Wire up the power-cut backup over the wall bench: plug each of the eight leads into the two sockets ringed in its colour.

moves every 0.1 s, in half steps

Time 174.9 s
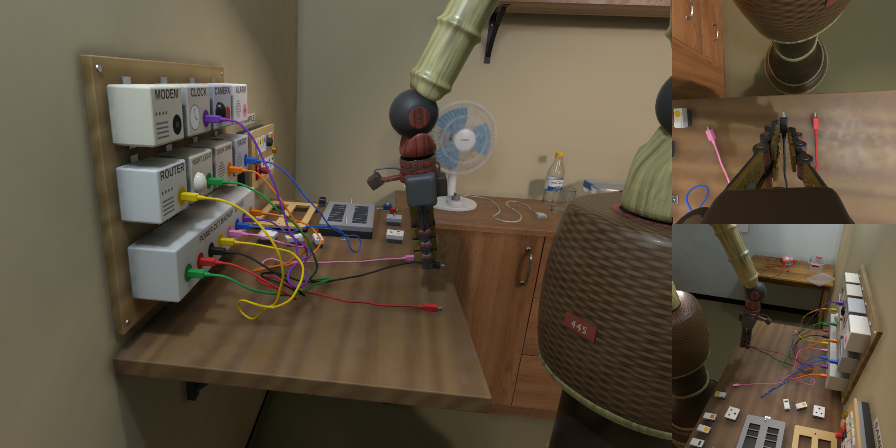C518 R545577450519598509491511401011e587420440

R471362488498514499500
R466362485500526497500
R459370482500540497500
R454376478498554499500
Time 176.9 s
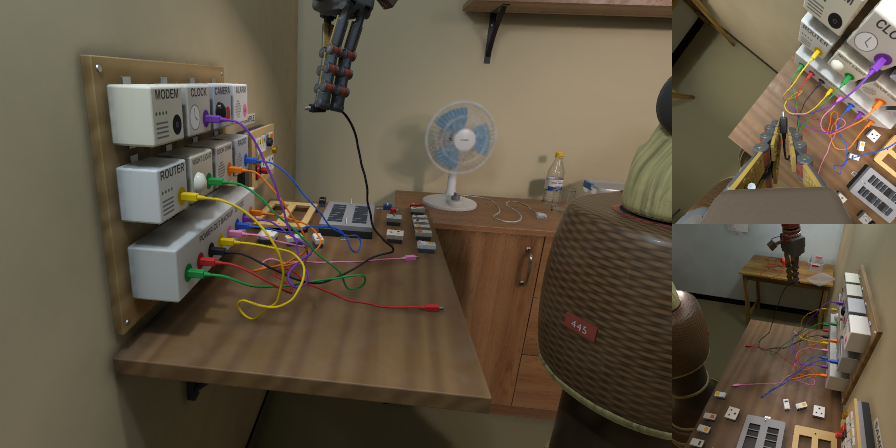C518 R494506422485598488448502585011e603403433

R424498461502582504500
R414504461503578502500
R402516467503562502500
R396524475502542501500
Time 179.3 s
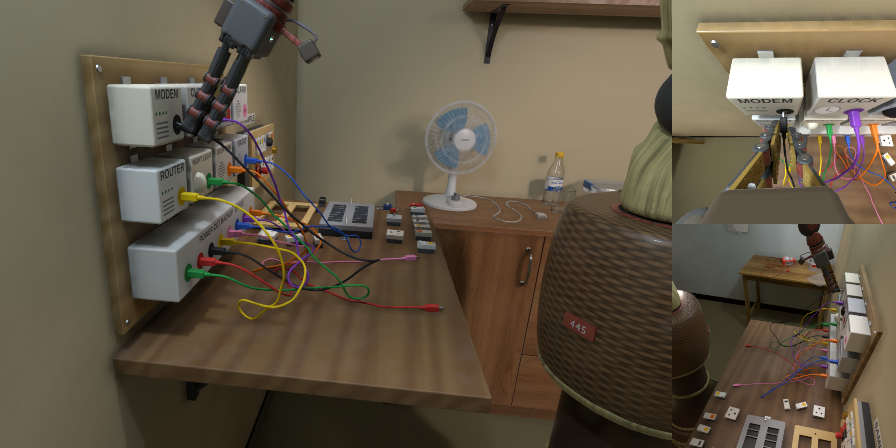C518 R452517413449586503506500600011e583415425

R485490504500500507500
R479488502500500507500
R473488502500500507500
R472486501
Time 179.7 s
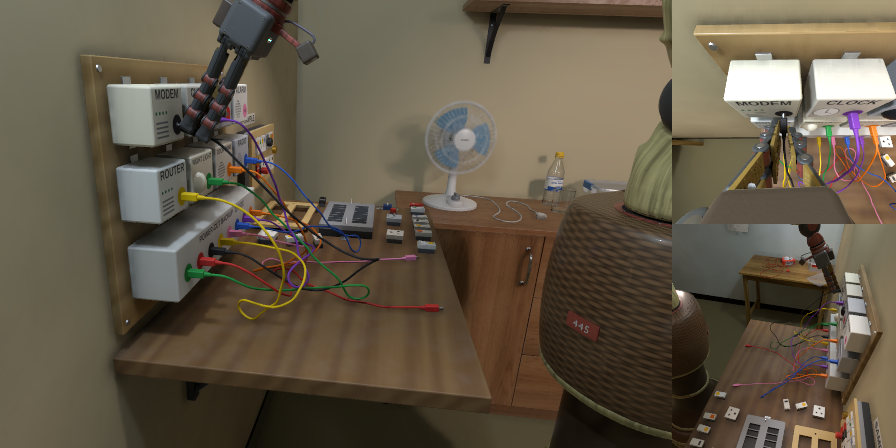C518 R451517413448586504507500600011e581416425

R472488501
R474488501
R486490499498498506500
R496490499499498504500
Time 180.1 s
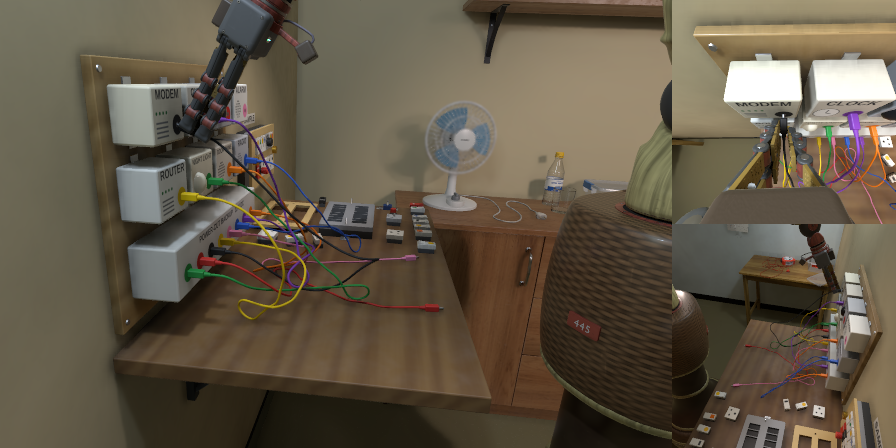C518 R451517413449586504507500600011e580417425

R501490498499498502500
R506492499
R506492499
hold
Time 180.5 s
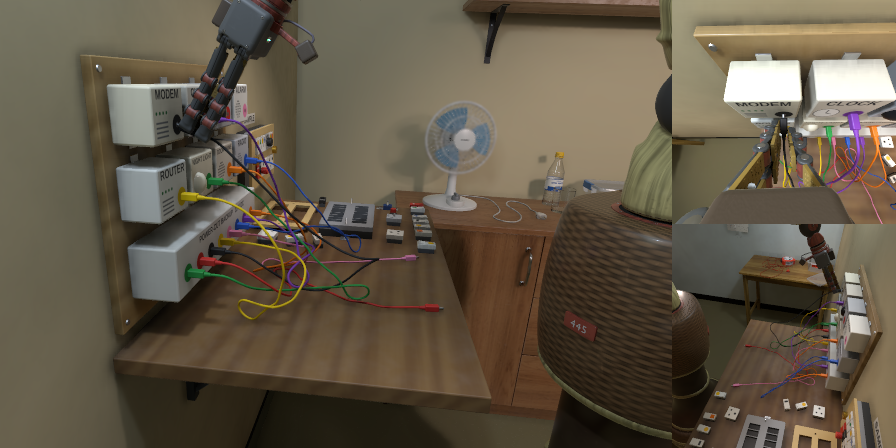C518 R451517413449586503506500600011e582416425

R506492499500500500500
hold
hold
R504492498499500492500
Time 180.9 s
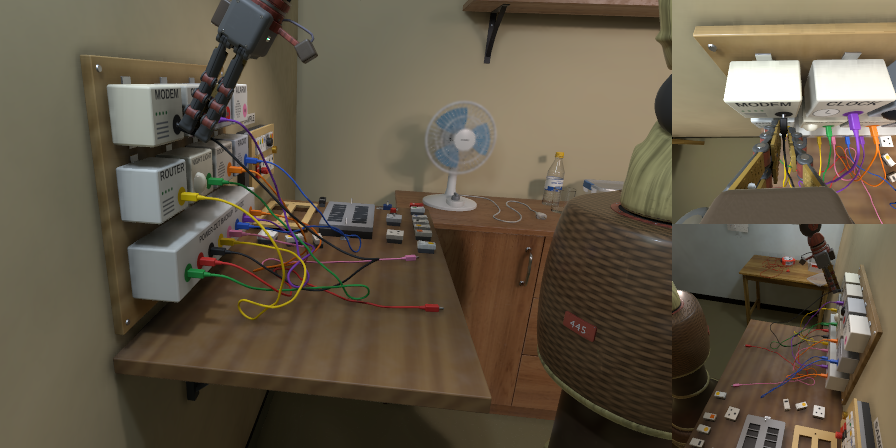C518 R451517413450586503507500600011e582415425

R502490497499500482500
R501488498499500474500
R501488498498500473500
R501490498499500474500
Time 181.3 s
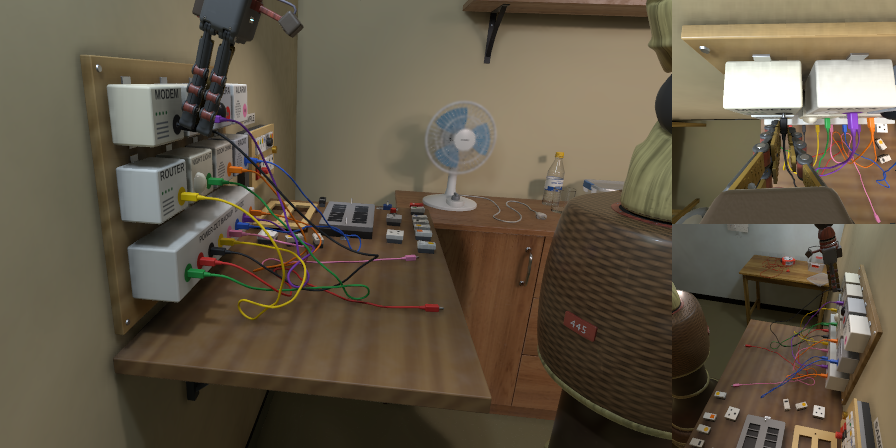C518 R451515413468595502507500600011e575420425

R501490498498500479500
R498494499
R496496499
R491496498
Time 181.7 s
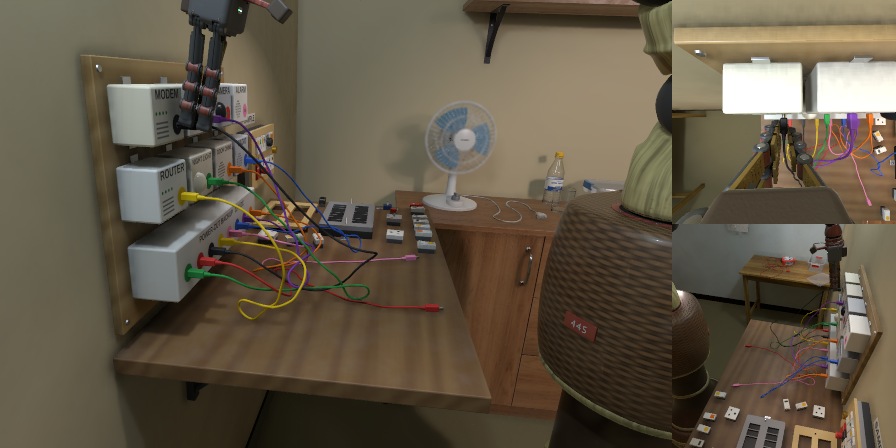C518 R450514413475597502507500600011e570424425

R484496501500500503500
R477496500501500506500
R473496502
R473496502500500507500
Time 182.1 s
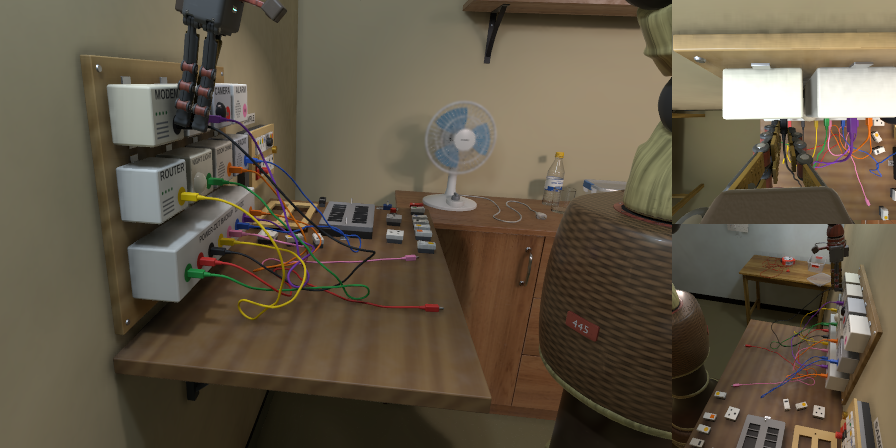C518 R449514413476597502507499600011e567426425

R469496502500500510500
hold
hold
R483496500498498506500
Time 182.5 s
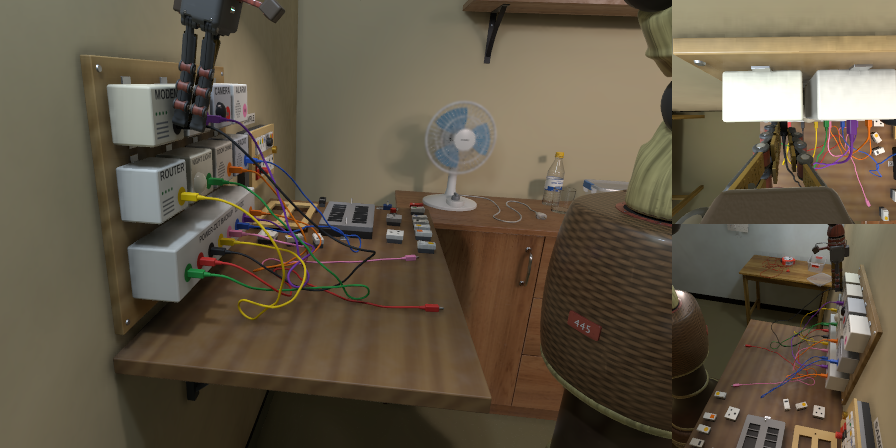C518 R448514413475597503507499600011e566428425

R496498499498498503500
R501498498
R507498498499500502500
hold
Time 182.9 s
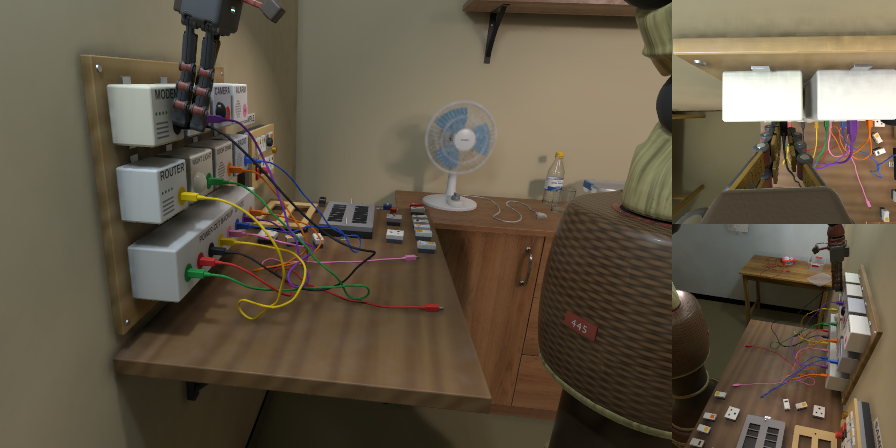C518 R448514413475597502507500600011e567426425

hold
R507498498500498500510
R507498498500498500507
hold
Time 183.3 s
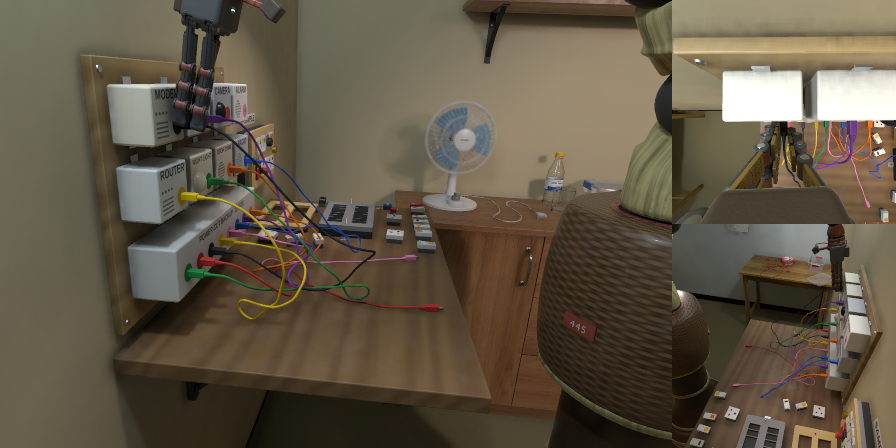C518 R448514413475597502507499600011e568425425

hold
hold
R504496501
hold
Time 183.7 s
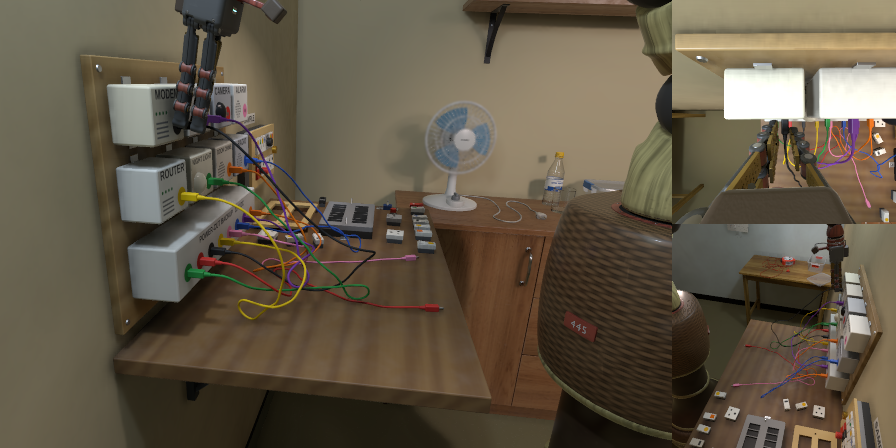C518 R449514413475597502506500600018e569425425

hold
hold
hold
R508480499
R517460498500498500500
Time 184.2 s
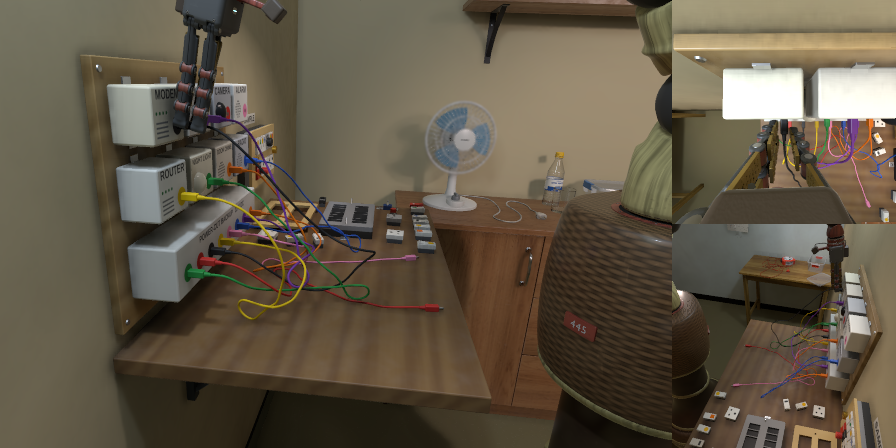C518 R449514413475597502506500600018e569425425

R532442497500486500500
R551440496498470499500
R562454497497446498500
R568474499497428498500
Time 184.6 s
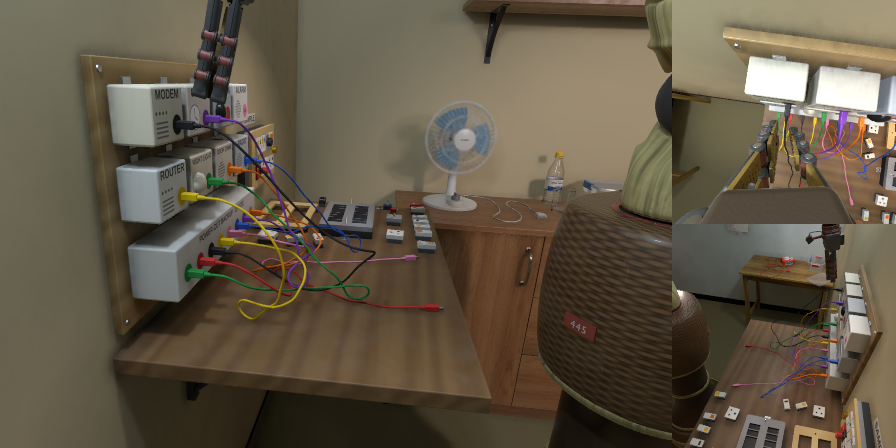C518 R458503412476597496485501599018e578416427

R568494503498418496500
R565506504498416496500
R566516502499414494500
R568522506499416494500
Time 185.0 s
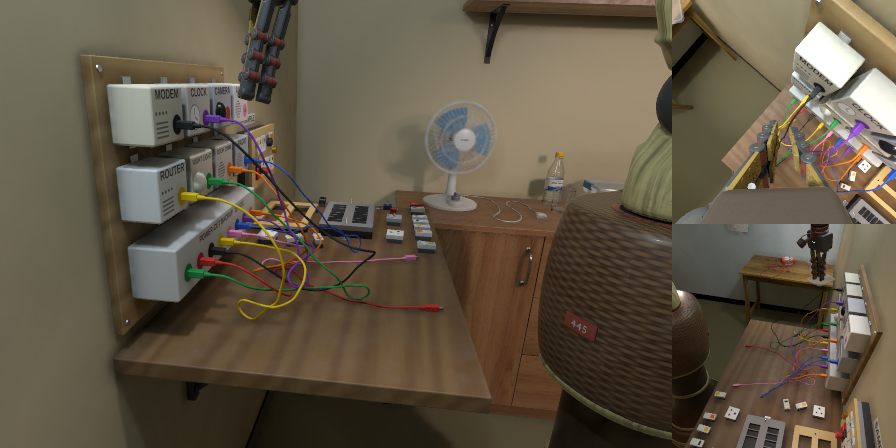C518 R471504413484597483433502574018e585412431

R571528508499416494500
R574534511500418497500
R574540511500418497500
R575544514501418496500
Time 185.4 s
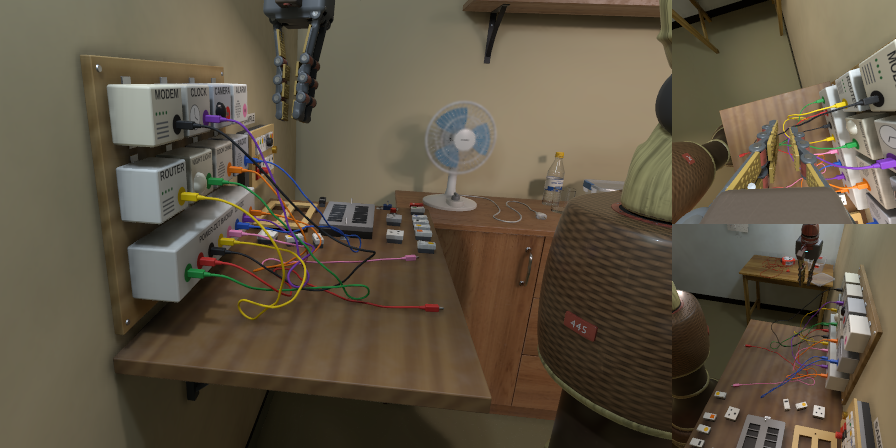C518 R485511415498597477403503524018e587411433

R574550515501420496500
R572556517502422497500
R574562518502424497500
R576564519502424497500
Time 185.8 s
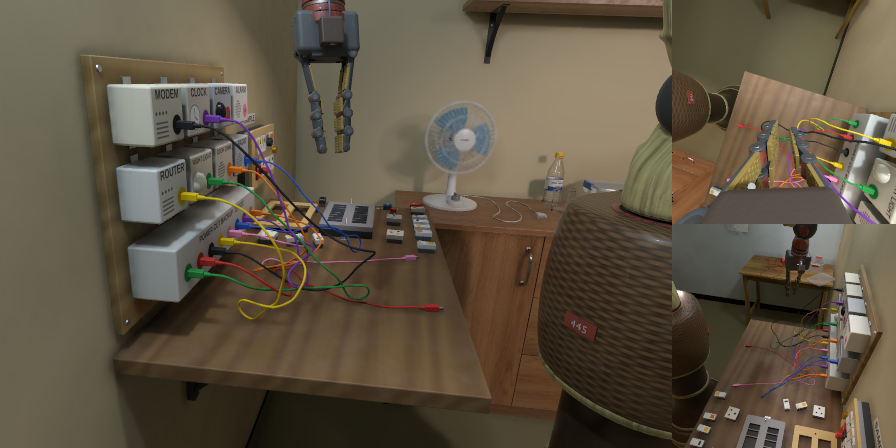C518 R498522418510598481403505475018e588411434

R576570522502426497500
R575574524501428498500
R573580522503432500500
R572584524503434500500
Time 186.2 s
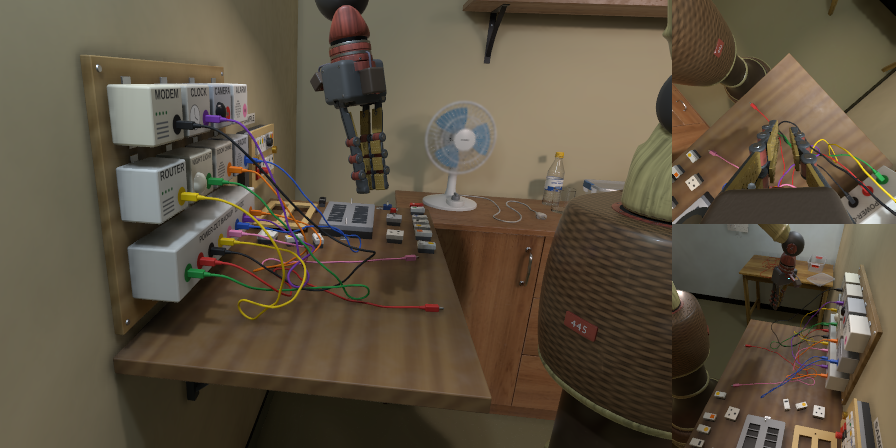C518 R515540423520598491433507426018e588413433

R571588526503438500500
R570590527502440501500
R570594527502446501500
R568598529502450501500
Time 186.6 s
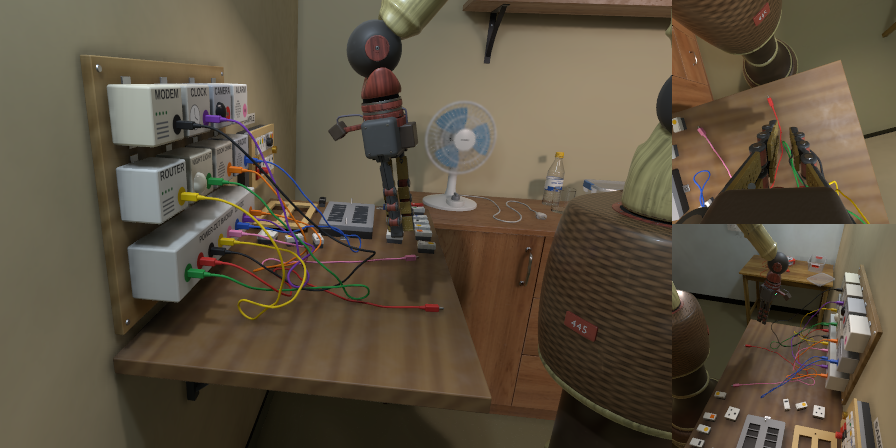C518 R527557428521598500466508406018e587416432

R564598525503458500500
R559594522502464501500
R550582517502476501500
R540566513500486500500
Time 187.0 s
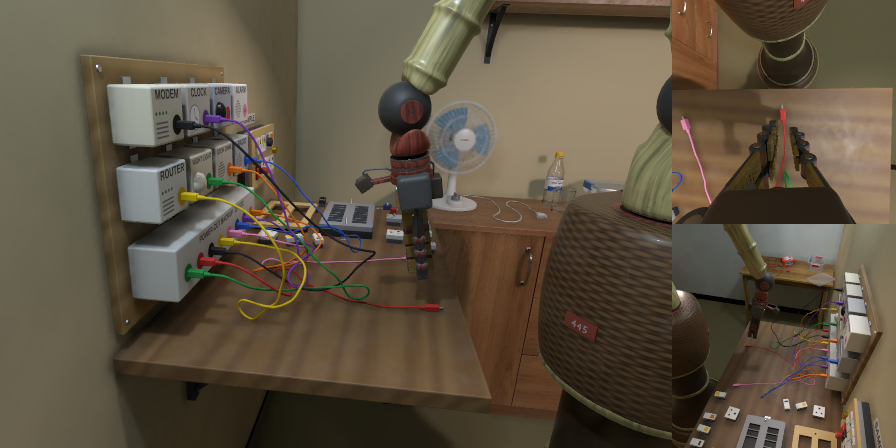C518 R541579434520598508496509400018e582423431

R528546506500492500500
R520530503
R512512501
R506502499
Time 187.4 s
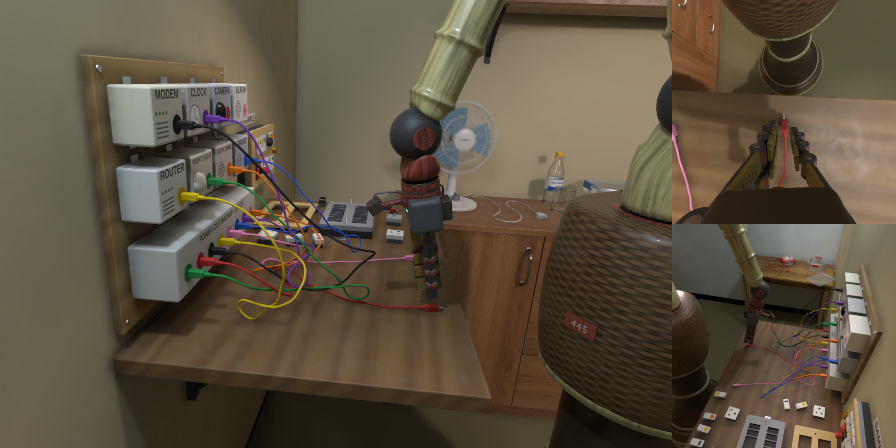C518 R545587435520598509500509400018e579427431

hold
hold
R500496500
hold
Re487496500
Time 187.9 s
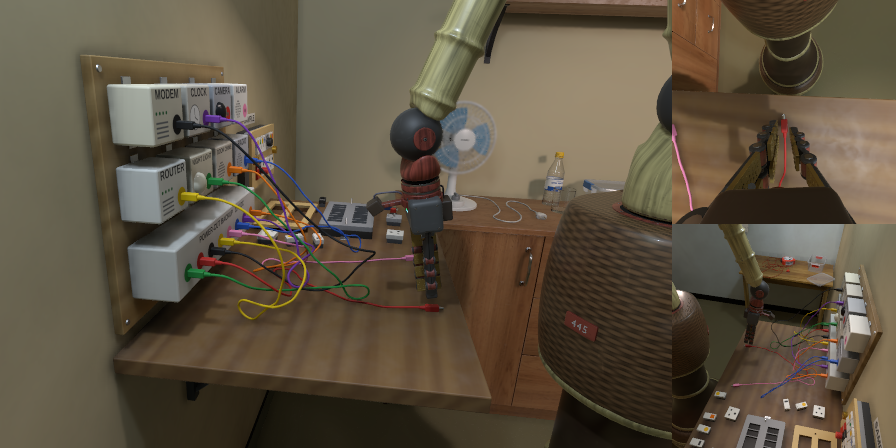C518 R545587434520598509499509400018e579427431

hold
R500500500
R497506500
R494512501
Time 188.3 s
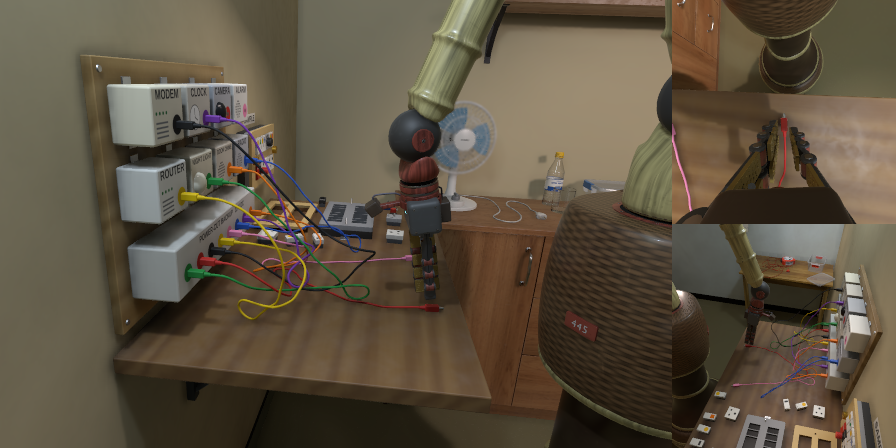C518 R544588434520598509499509400018e578427431

R494518501500500503500
R497522500
R502524501
R503524502
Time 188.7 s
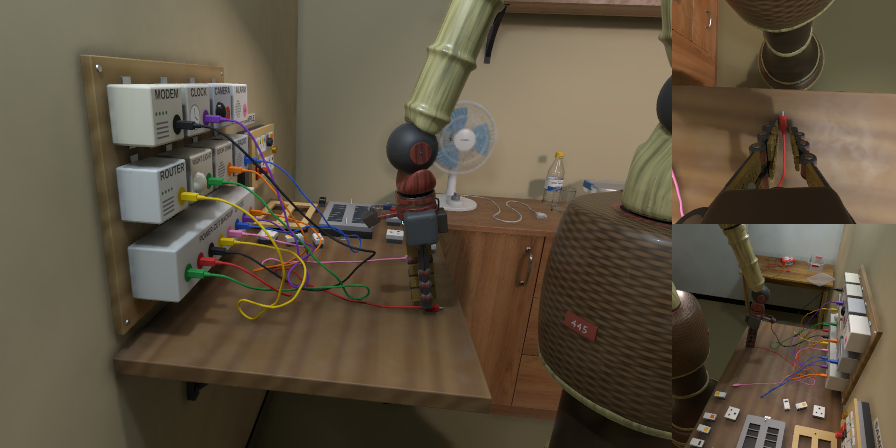C518 R543594435519598509499509400018e575430431

R503520502
R502512501
hold
R502500501500500500491
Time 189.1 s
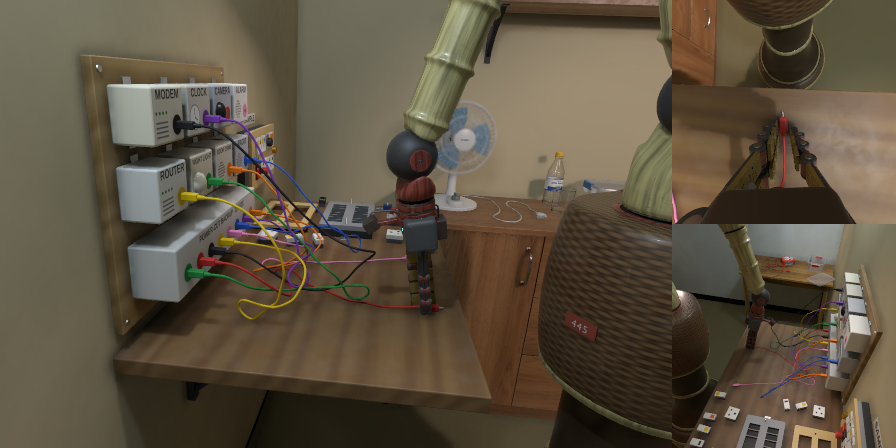C518 R543596435518598509499509400018e573433431

R502500501500500500482
hold
hold
hold
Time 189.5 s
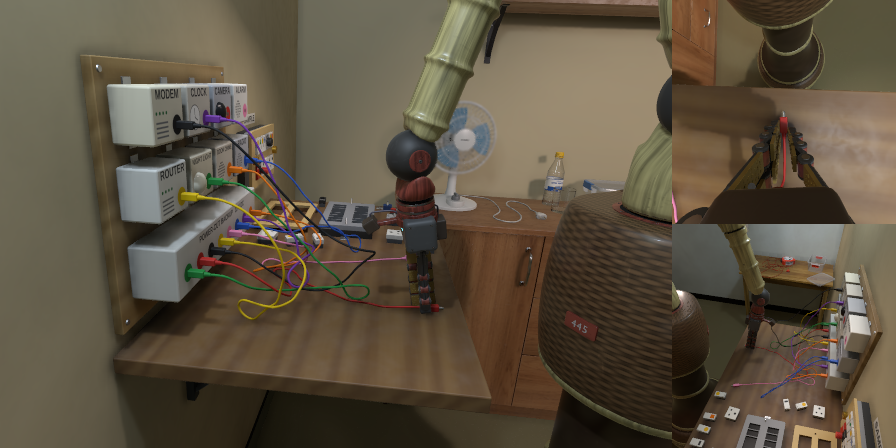C518 R543596435519598509499509400012e573433431

hold
hold
hold
hold
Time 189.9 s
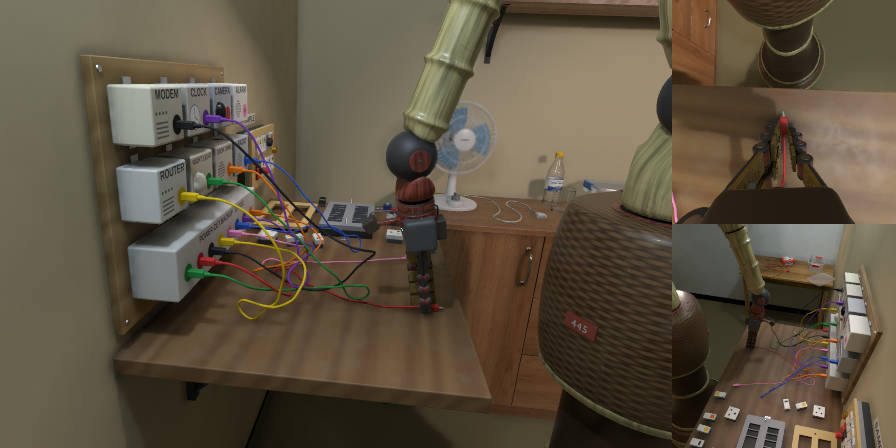C518 R543596435519598509499509400011e573433431

hold
R501480498
R501458498
R497426500
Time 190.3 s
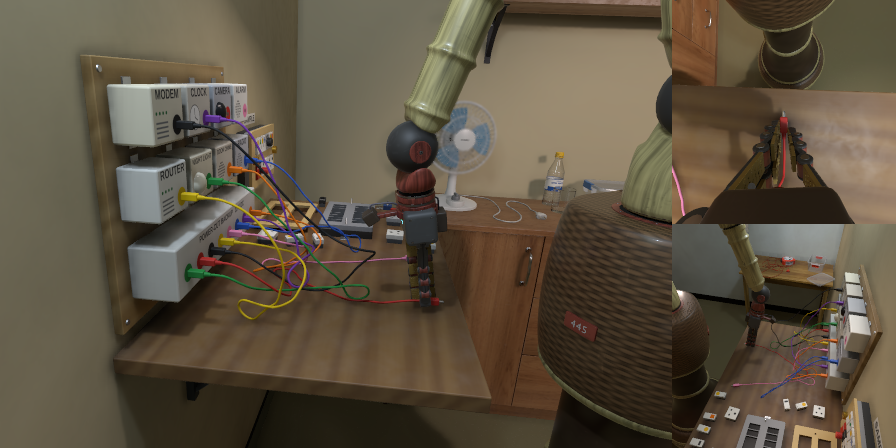C518 R543591435518598509499509400011e575430431

R498404503
R489382504500502500500
R482368507501504498500
R474360511500514497500
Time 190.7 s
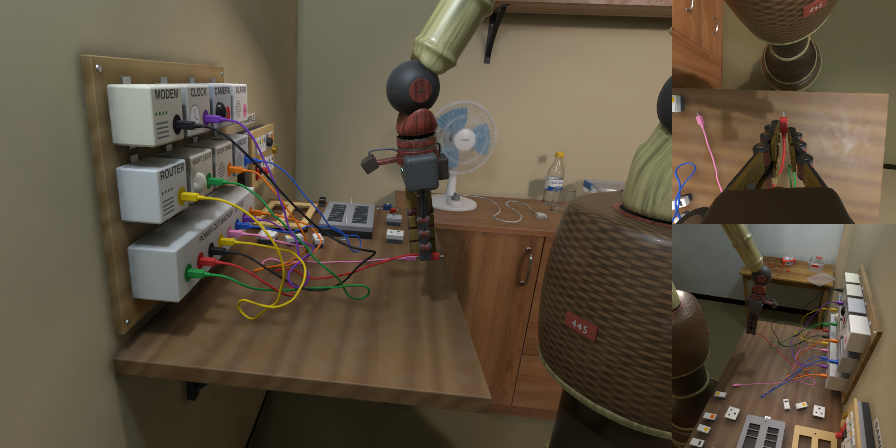C518 R540566436518598509497509400011e589416432

R469362512500528497500
R462368514498544499500
R458374516498556499500
R457388520498568499500
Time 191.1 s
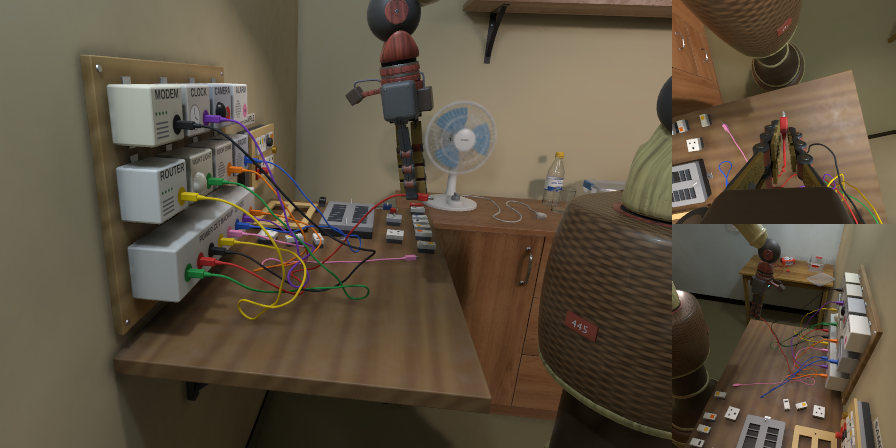C518 R532540439520598501465508407011e599407436

R454400521498576499500
R456414519499582502500
R457424520499584502500
R459434522499586502500
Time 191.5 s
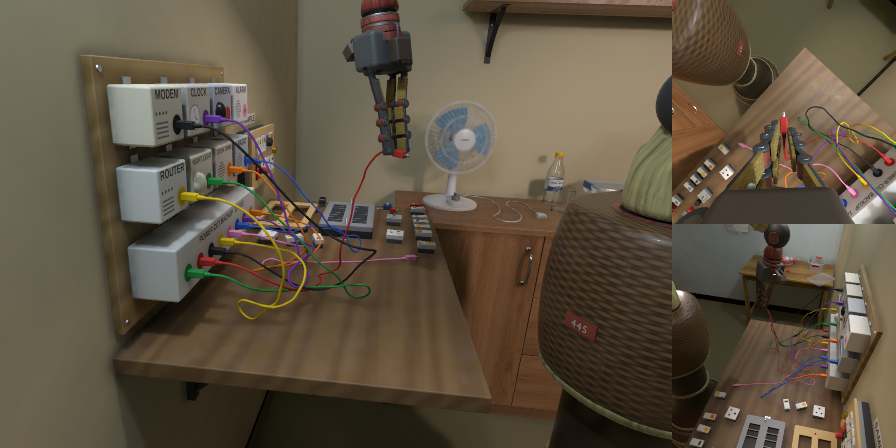C518 R523523443516598489419506441011e602404440

R457440520499586502500
R457448520500586503500
R460456520500584503500
R460460520500584503500
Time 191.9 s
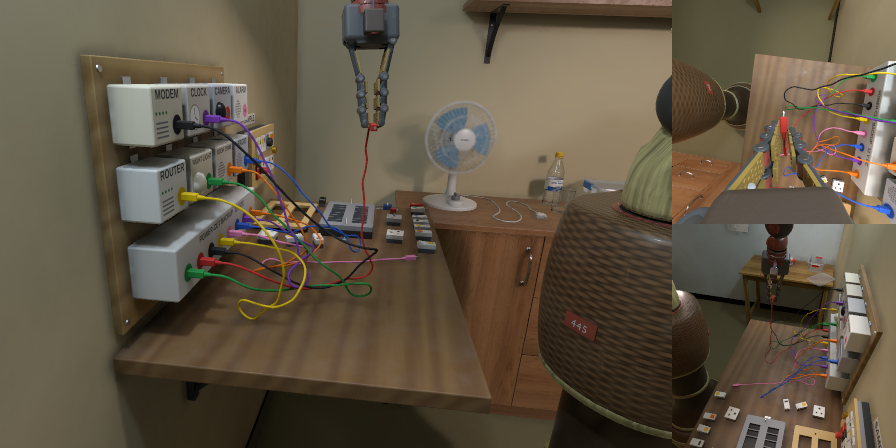C518 R514514448505598481400505499011e604403443

R459464522502586504500
R458468523502586504500
R458474523502586504500
R455478524502586504500
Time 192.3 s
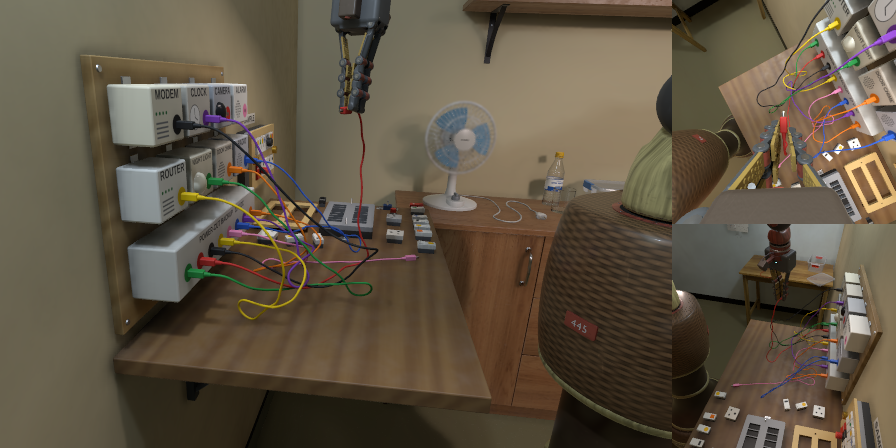C518 R504508453492598483418503557011e605402444

R454482525503586502500
R450486527503586502500
R445490526503586502500
R436498529503586502500
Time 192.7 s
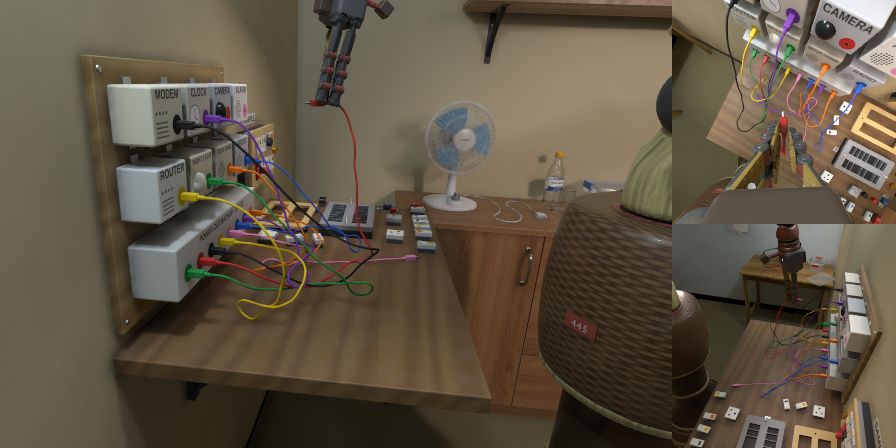C518 R493506459483598492466502594011e602403444

R423504532503582502500
R408514533503564502500
R400522530503544502500
R409526522502524501500
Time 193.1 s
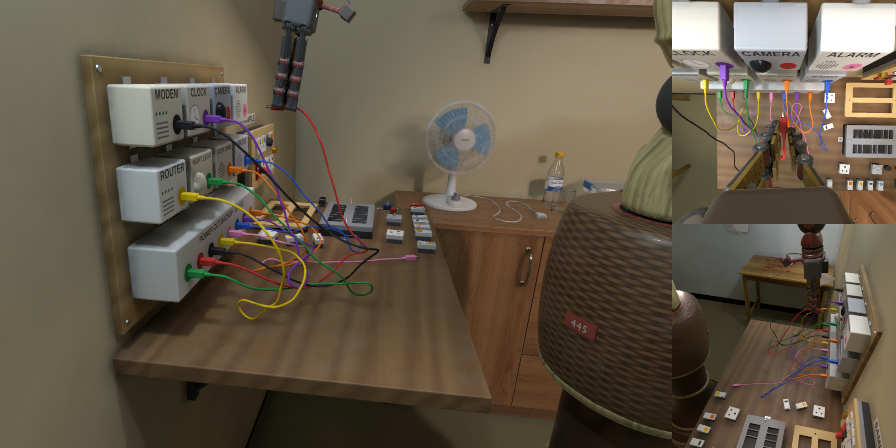C518 R475509465482598501504500600011e587411446

R425522514
R450512507
R469506504
R489498502
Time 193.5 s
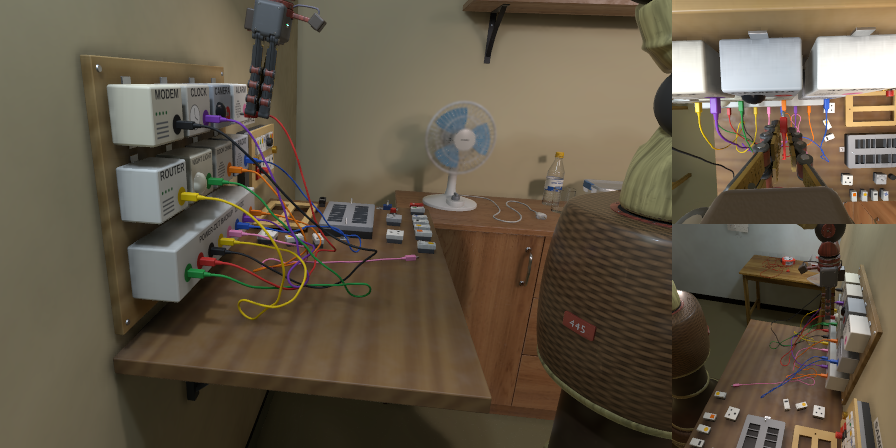C518 R462514467482598501508500600011e576419448

R498498499
hold
hold
hold
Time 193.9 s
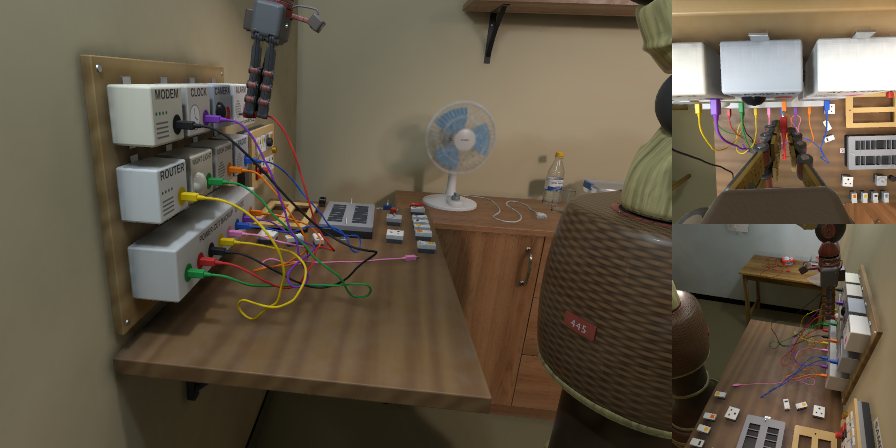C518 R462514467481598501508500600011e576419448

hold
hold
hold
hold
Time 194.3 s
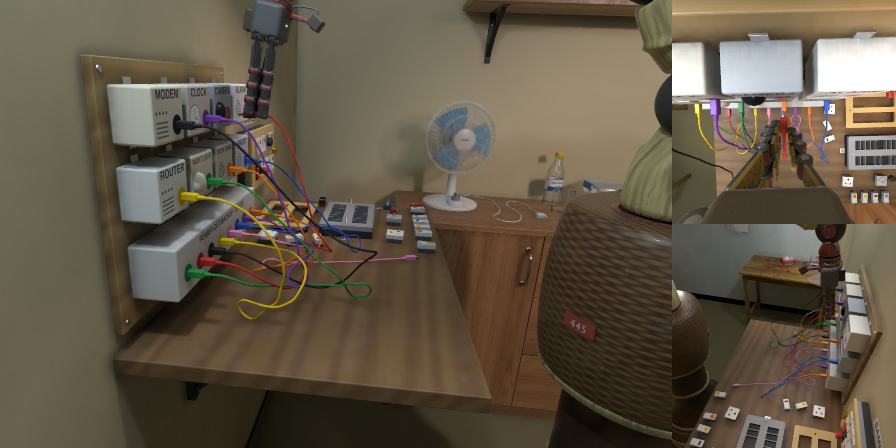C518 R462514467481598501508500600011e575419448

hold
R489496502
R475496504500500503500
R472498504
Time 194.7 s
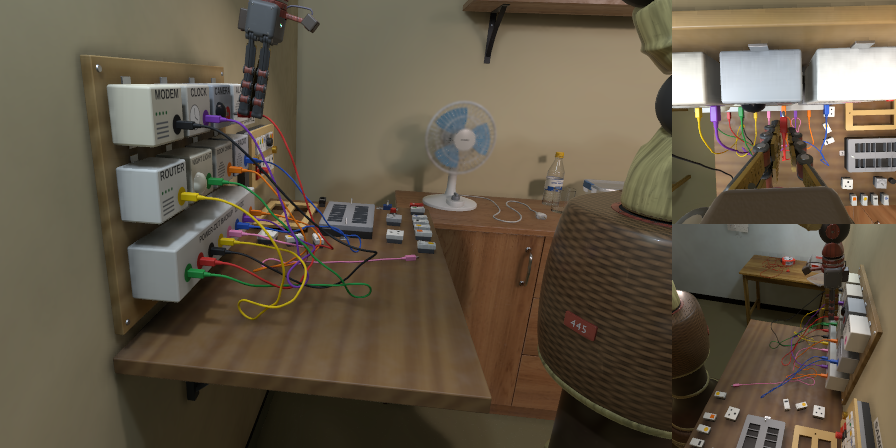C518 R458514468481598501508500600011e573421448

R479496502
R484494501500500503500
R484492501501500506500
R479492502
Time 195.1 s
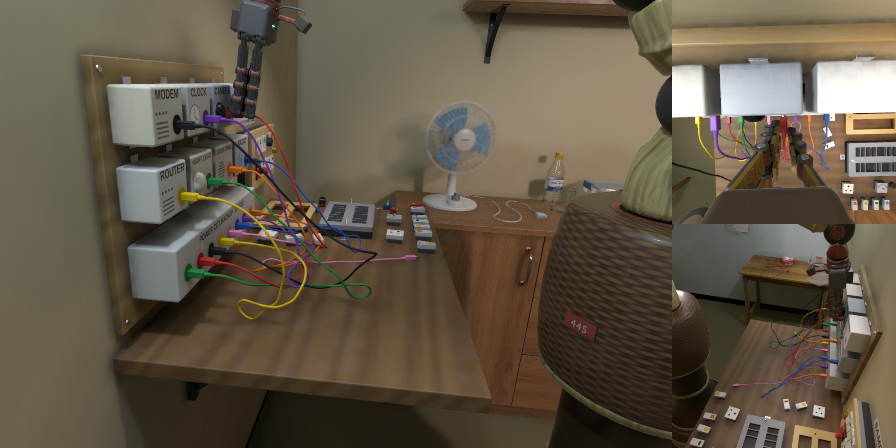C518 R455514468480598501508500600011e570424449

R473492502501500506500
R468492503501500508500
R469492502
R470492503
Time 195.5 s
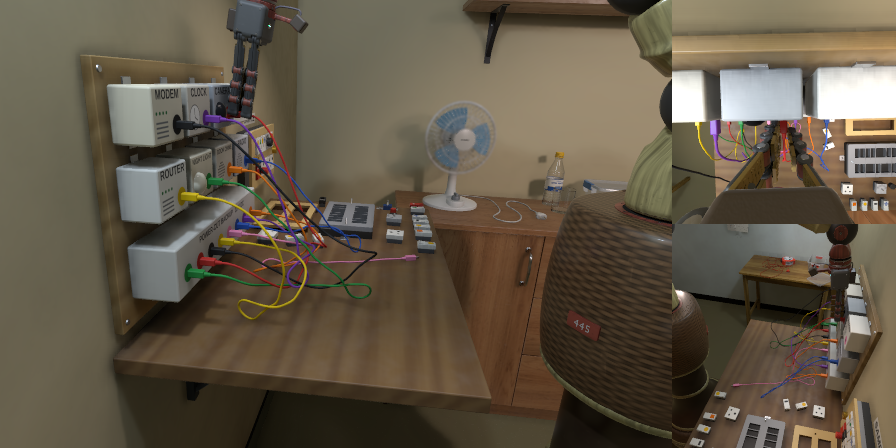C518 R454514468481598502508500600011e567427449

R473492502
R484492501500502507500
R497494500499502504500
R503494500
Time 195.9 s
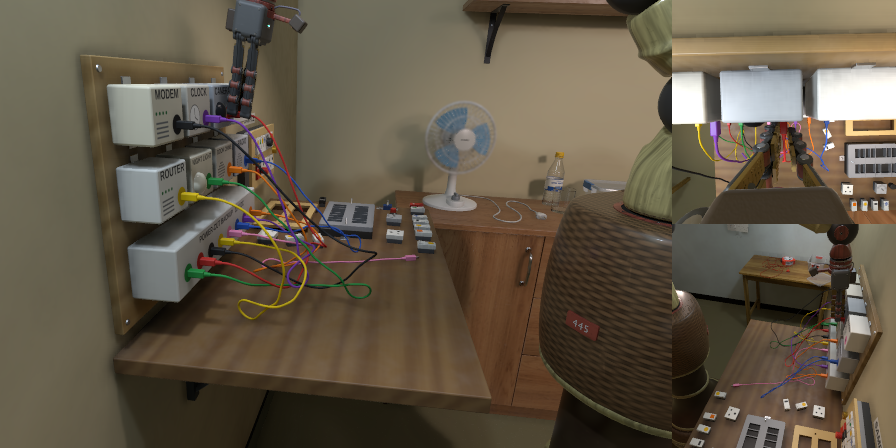C518 R454514468481598502508500600011e567427449

R507494500500500503500
R508494499
hold
R508494499500502500500
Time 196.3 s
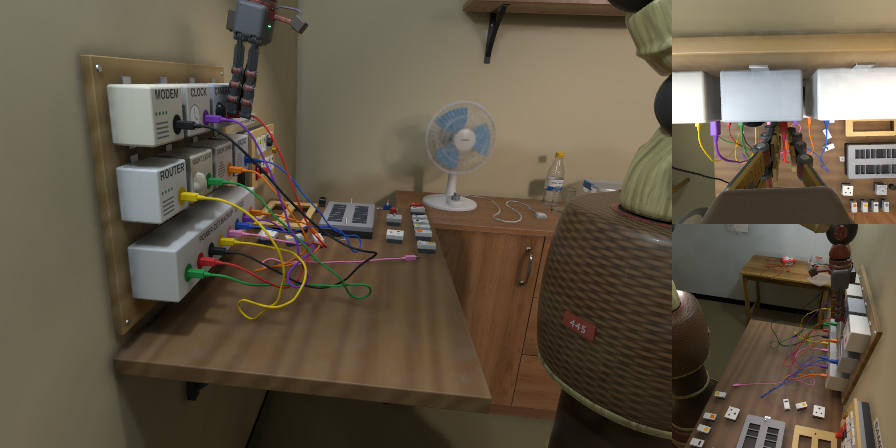C518 R454514468480598502508500600011e569425449

hold
hold
R508494499500500500510
R508494499500500500507
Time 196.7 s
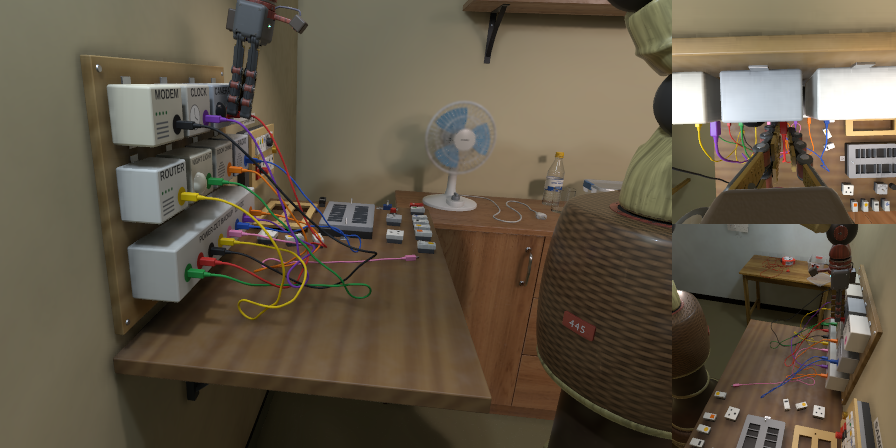C518 R454514468480598502508500600011e570424449

hold
hold
hold
hold
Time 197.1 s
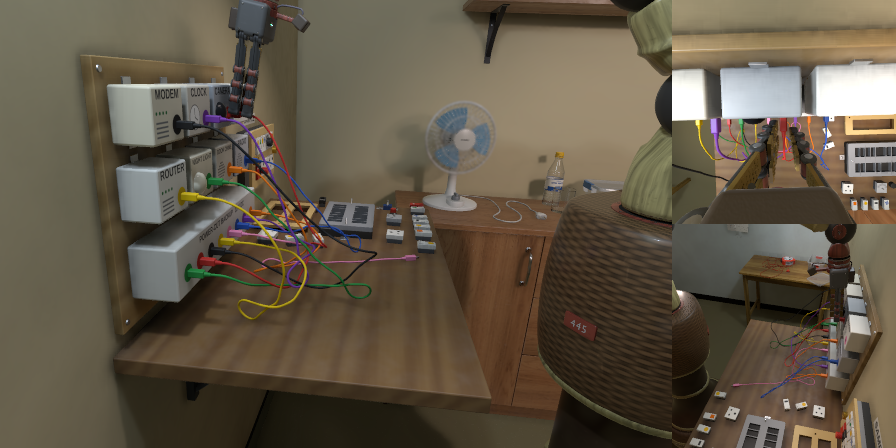C518 R455513468481598502508500600018e570424449

hold
hold
hold
hold
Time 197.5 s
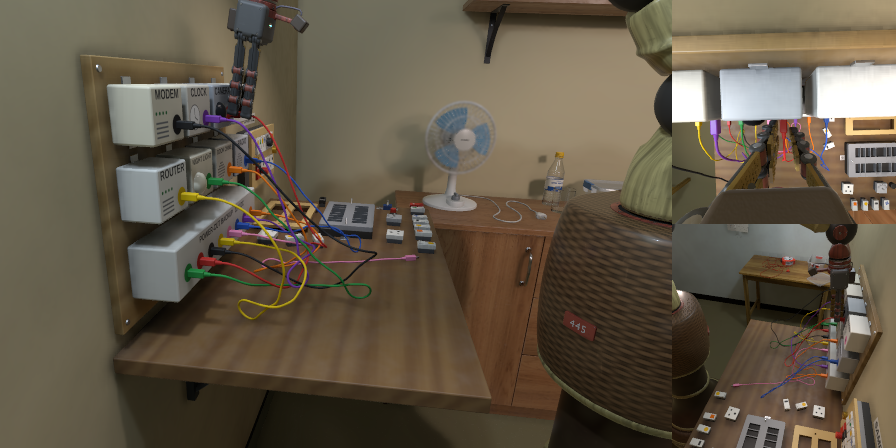C518 R454514468481598502508500600018e570424449

hold
R508480499
R516460499500502500500
R534442498500514500500
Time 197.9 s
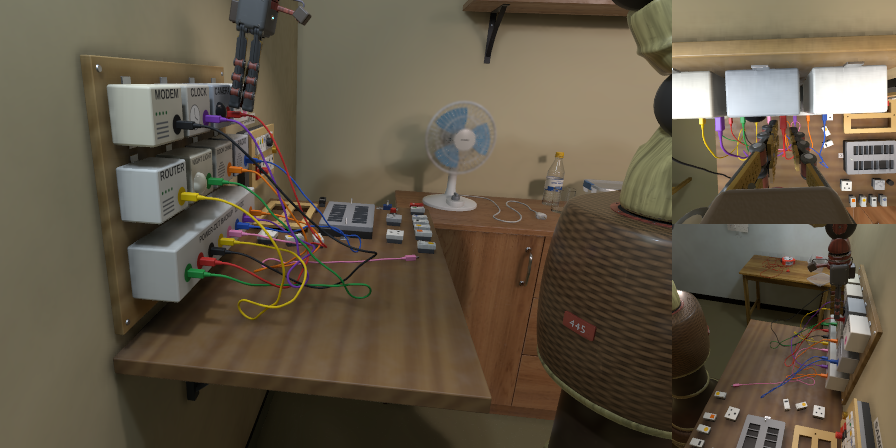C518 R456509468481598502510500600018e571423449

R552440497500532500500
R567452498500554500500
R572474501500572500500
R574498505500582500500
